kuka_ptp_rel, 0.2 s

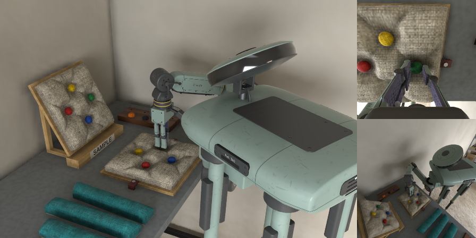R joints 61 110 -51 129 -49 105 -130, 494 57 63, 0 0 -100, 50 -87 0, 28. Torso joints 483. Base. Camera -578 744 816, 72 -51 -46, -58 -82 0

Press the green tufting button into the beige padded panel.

PTP_REL {A1 0.06, A2 -0.59, A3 -0.71, A4 0.93, A5 -0.74, A6 -0.57, A7 0.21}
GRIP(19.8)
